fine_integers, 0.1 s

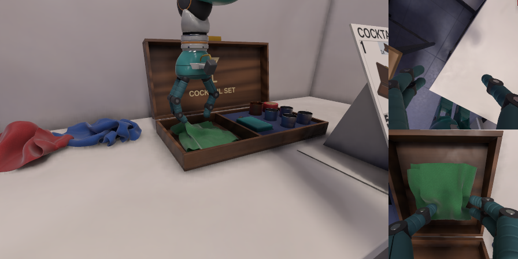R 596 -235 78, 1 0 -100, -5 100 0, 54, tips 0 -36 145, 12 34 146, -12 35 147. L 426 283 159, 0 1 -100, 49 -87 -1, 96, tips 0 57 146, 12 -56 146, -12 -56 147. Base. Head -26 22. Camera 192 -40 216, 84 -40 -37, -43 -90 0
59572,-23544,7782,-796,31313,-46,5365,0,-3616,14523,1152,3432,14625,-1152,3485,14674,42569,28260,15916,-30331,-7882,40,9587,0,5734,14565,1152,-5574,14636,-1151,-5553,14681,0,0,0,-4488,3812

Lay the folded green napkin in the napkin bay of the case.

59296,-23634,6282,-250,31401,14,5393,0,-3648,14527,1151,3469,14630,-1151,3460,14604,42569,28252,15983,-30334,-7882,23,9609,0,5681,14548,1151,-5582,14628,-1151,-5589,14677,2,-20,0,-4476,3815
